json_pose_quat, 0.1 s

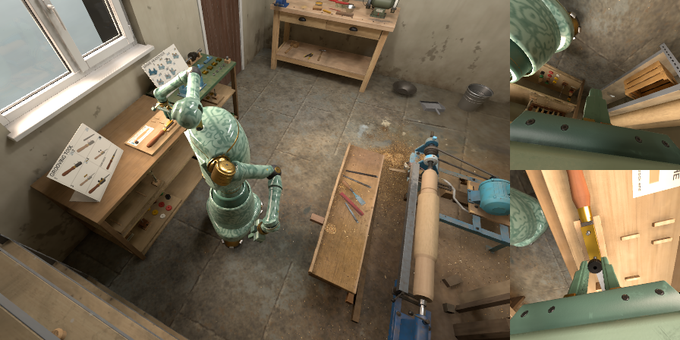R 191 -617 853, -2 0 -100, 59 -81 -1, 24. L 67 456 747, 45 -25 -86, 51 86 1, 0. Base. Camera 294 927 2059, -29 -53 -80, -88 48 0
{"right": {"position": [0.191, -0.617, 0.853], "rotation": [0.003, -0.951, -0.310, 0.008], "gripper": 0.024}, "left": {"position": [0.067, 0.456, 0.747], "rotation": [0.258, 0.256, 0.929, -0.065], "gripper": 0.000}, "base": [0.000, 0.000, 0.000]}

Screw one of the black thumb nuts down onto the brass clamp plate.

{"right": {"position": [0.191, -0.617, 0.852], "gripper": 0.000}}
